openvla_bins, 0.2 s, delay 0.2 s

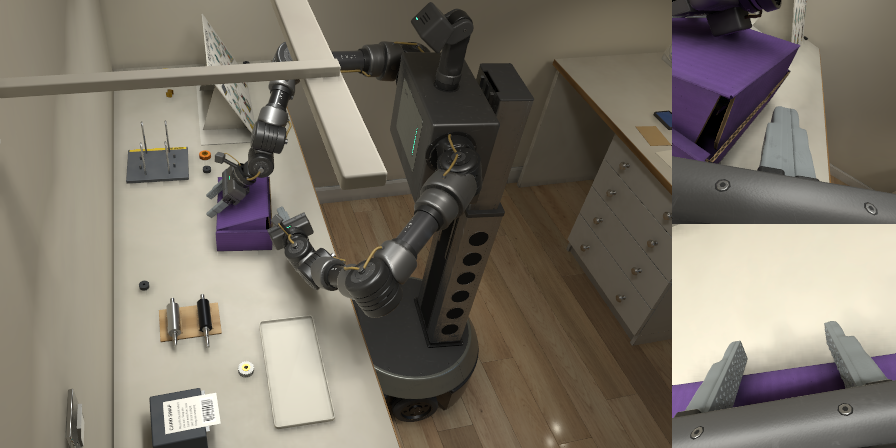R -358 -58 1865, -73 56 39, -15 -69 71, 70. L -152 -33 1816, -32 -55 77, 90 -43 7, 0. Base. Camera 1341, 7 -72 -69

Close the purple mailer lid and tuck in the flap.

128 126 127 124 110 146 162 132 136 116 128 128 128 0 128 128 128
